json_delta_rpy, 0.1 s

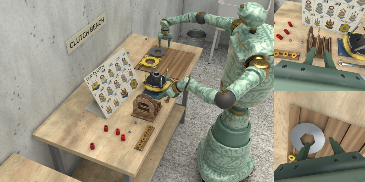R 523 -559 63, 0 0 -100, -99 -17 0, 66. L 555 198 154, 70 -22 -68, -38 -92 -9, 30. Base. Camera 592 1529 1273, 6 -77 -63, -100 -7 -1

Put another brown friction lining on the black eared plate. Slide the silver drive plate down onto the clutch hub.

{"left": {"position": {"x": 1.9, "y": 2.4, "z": 1.0}, "rotation": {"roll": -1.2, "pitch": 0.5, "yaw": 0.9}}}
